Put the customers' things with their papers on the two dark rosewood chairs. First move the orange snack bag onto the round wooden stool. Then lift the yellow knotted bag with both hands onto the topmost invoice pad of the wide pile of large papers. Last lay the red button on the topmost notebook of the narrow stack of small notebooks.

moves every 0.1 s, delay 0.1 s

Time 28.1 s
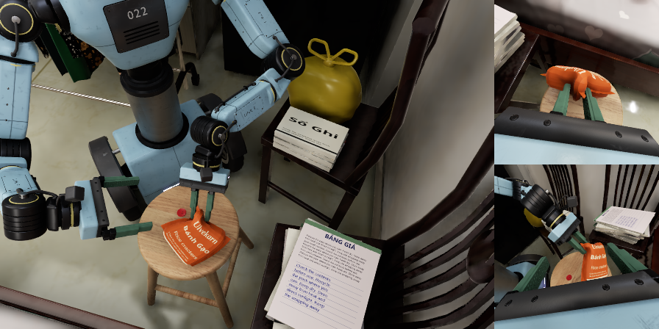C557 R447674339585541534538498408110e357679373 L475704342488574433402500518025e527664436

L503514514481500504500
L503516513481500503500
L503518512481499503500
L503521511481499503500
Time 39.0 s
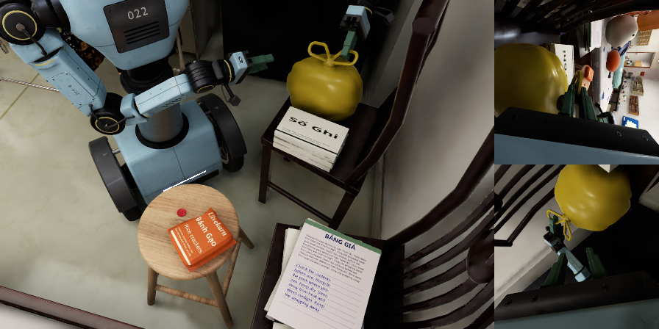C557 R520675456587515548467588533037e404696422 L576676459465550421455417467010e531649540

L493499505500492499500
L490499506499490498500
L488499506499488498500
L486500508499486497500
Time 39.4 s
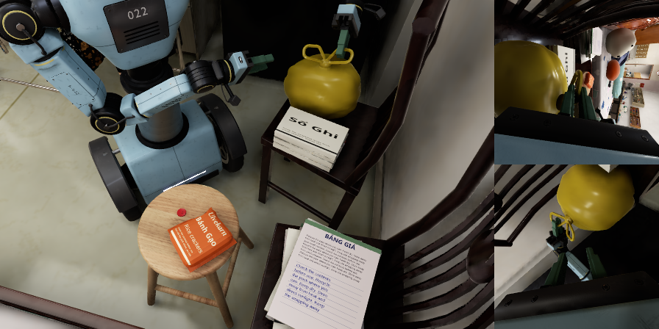C557 R520675456587515548467588533037e404696422 L572676461477551417457418462010e523653544

L484499509499484497500
L482499510499483497500
L482500509499483497500
L482500509498484496500
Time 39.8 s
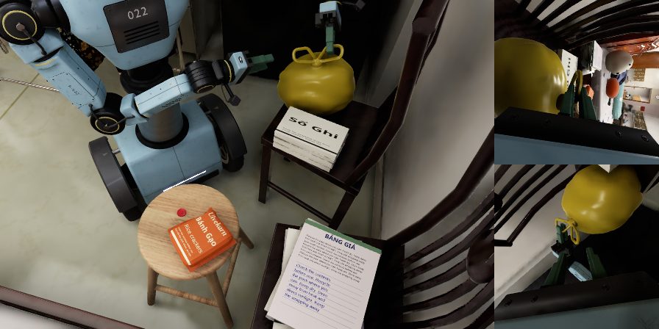C557 R520675456587515548467589533037e404696422 L566676465501550414463420453010e505658551

L482499509498484496500
L483499508499485497500
L485499506499487498500
L488499505499490498500
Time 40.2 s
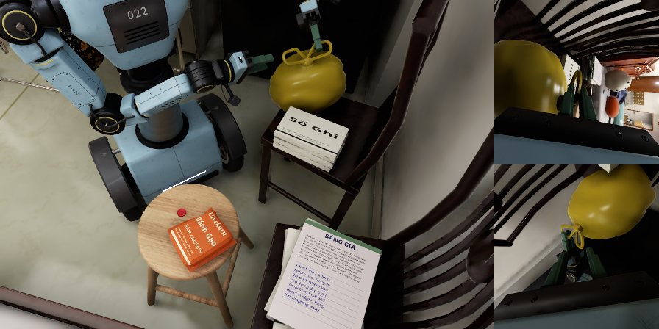C557 R520675456587515548467589533037e404696422 L558677469524549416471421446010e485660554

L490500504499492498500
L492500503499494499500
L494500502500496499500
hold
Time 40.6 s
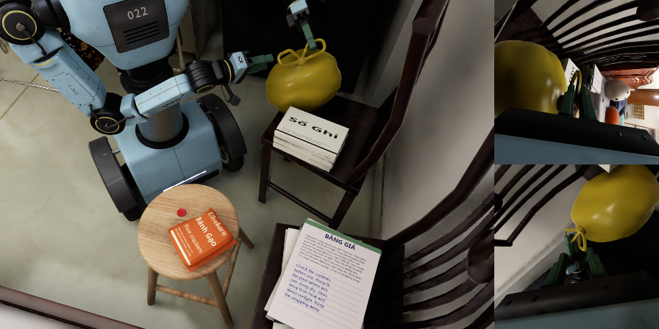C557 R520675456587515548467589533037e404696422 L555677470534547419475421444010e473661554

hold
hold
Re501499491
R500500499e502498480
